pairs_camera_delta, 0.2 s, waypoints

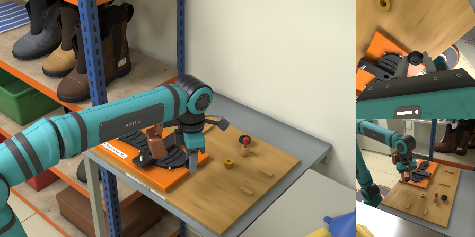R 36 123 1359, 1 82 57, 20 56 -80, 37. Camera 981, -1 -81 -58

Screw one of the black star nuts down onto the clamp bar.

position x=-16 y=-52 z=+45 rotation rx=+0.6 ry=-9.1 rz=-6.3 grip=-10
